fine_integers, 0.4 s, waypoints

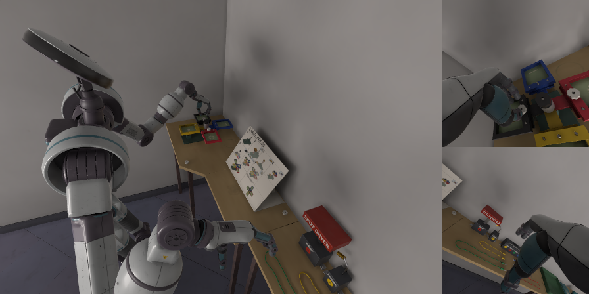R 396 -574 386, 27 -26 -93, 95 -11 30, 119, tips 21 -14 152, 30 130 154, 6 130 155. L 643 603 155, -1 0 -100, -99 -15 1, 22, tips 22 -38 152, 33 -81 154, 9 -80 153. Base. Camera 200 -827 1019, 30 72 -62, 93 -36 3
39561,-57374,38624,20898,18036,469,11900,2132,-1361,15190,2994,12962,15359,574,13028,15451,64348,60318,15484,23723,-20468,-142,2224,2200,-3813,15210,3346,-8140,15411,879,-8013,15349,0,0,0

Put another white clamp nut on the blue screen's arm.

39557,-57385,38585,20900,18040,464,11900,2124,-1353,15192,2996,12954,15362,572,13022,15453,65013,59693,16702,24517,-19967,180,3325,2161,-3080,15262,3374,-8538,15436,878,-8550,15424,-17,-6,-1
